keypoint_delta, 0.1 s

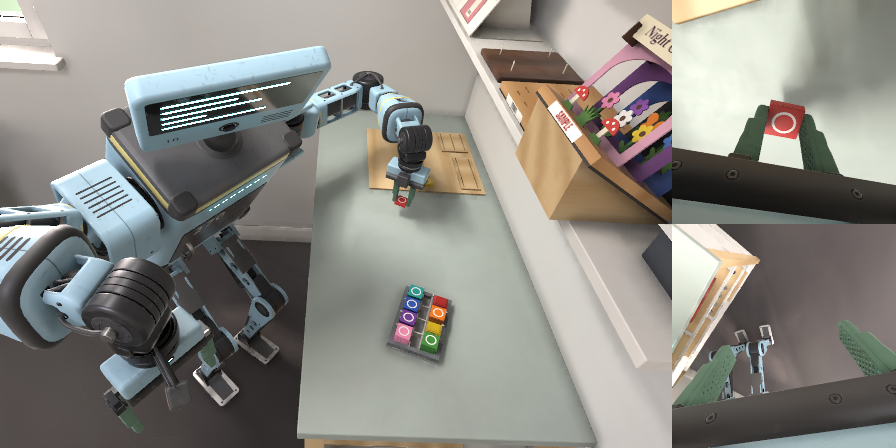R -197 585 259, 0 100 0, -63 0 -78, 110. L 238 797 935, 0 100 0, 88 0 -47, 33. Base. Camera 856, 4 70 72, 100 -5 0

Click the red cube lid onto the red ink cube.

R500500500500500500500500500 L509495446472500514529501483 B500500500
